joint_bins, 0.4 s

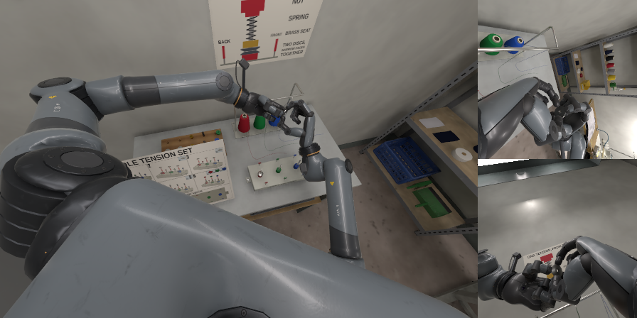R joints -3 11 -16 109 137 -29 -67, 519 30 353, 31 95 5, 65 -25 72, 11, tips 17 27 107, 25 63 109, 6 44 69, -13 41 62. L joints 41 69 -52 118 120 -30 75, 510 24 347, -28 -96 0, -69 21 69, 9, tips 17 -28 108, 25 -62 109, 6 -44 67, -13 -41 59. Torso joints 856. Base. Head 22 62. Camera 110 24 741, 44 17 -88, 37 -93 0

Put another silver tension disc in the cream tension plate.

128 128 128 128 128 128 128 19 128 129 127 128 127 127 128 128 127 128 129 126 128 128 128 128 128 128 128 28 127 131 129 128 124 130 128 128 128 128 128 128 128 128 128 128 128 128
